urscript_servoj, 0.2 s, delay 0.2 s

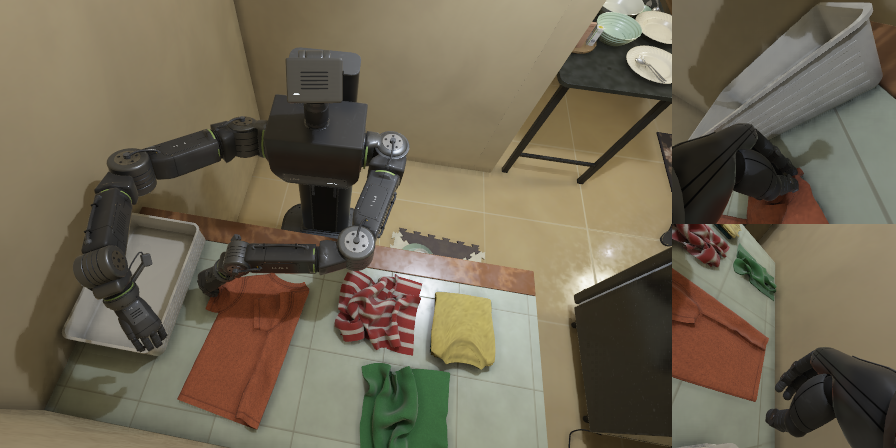R joints 111 49 -94 71 108 -67 -36, 634 -283 1061, 20 -14 -97, 59 81 0, 20, tips 13 23 105, 18 56 105, 3 55 105, -11 56 102, -23 58 91. L joints 88 -7 -92 77 78 -51 18, 454 -244 878, 0 -2 -100, -34 94 -2, 0, tips 12 -32 105, 18 -43 106, 2 -42 105, -11 -38 102, -23 -40 92. Torso joints 618. Base. Camera 752 119 1909, -46 -4 -89, -12 99 2
servoj([1.9309, 0.8550, -1.6342, 1.2394, 1.8800, -1.1721, -0.6311]) # right
rq_move(192) # right
set_thumb([0.013, 0.023, 0.105]) # right
set_index([0.018, 0.056, 0.105]) # right
set_middle([0.003, 0.055, 0.105]) # right
set_ring([-0.011, 0.056, 0.102]) # right
set_little([-0.023, 0.058, 0.091]) # right
servoj([1.5364, -0.1240, -1.6077, 1.3417, 1.3546, -0.8856, 0.3158]) # left
rq_move(255) # left
set_thumb([0.012, -0.032, 0.105]) # left
set_index([0.018, -0.043, 0.106]) # left
set_middle([0.002, -0.042, 0.105]) # left
set_ring([-0.011, -0.038, 0.102]) # left
set_little([-0.023, -0.040, 0.092]) # left
set_torso([0.618])
set_base([0.000, 0.000, 0.0000])

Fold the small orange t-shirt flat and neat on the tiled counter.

servoj([1.9315, 0.8553, -1.6344, 1.2409, 1.8794, -1.1720, -0.6298]) # right
set_thumb([0.012, 0.023, 0.105]) # right
servoj([1.5742, -0.0627, -1.5268, 1.3648, 1.4979, -0.9714, 0.1227]) # left
set_thumb([0.015, -0.058, 0.094]) # left
set_index([0.017, -0.029, 0.100]) # left
set_middle([0.003, -0.035, 0.102]) # left
set_ring([-0.011, -0.039, 0.102]) # left
set_base([0.000, 0.000, -0.0006])
